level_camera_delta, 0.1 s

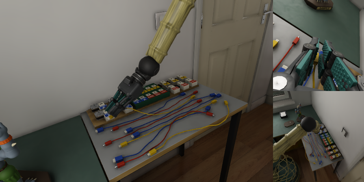R -136 352 539, -71 57 -43, -63 -22 75, 10. Base. Camera 1174, -5 46 89, 99 11 0

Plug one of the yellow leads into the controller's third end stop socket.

R512484516513486496490 B500500500
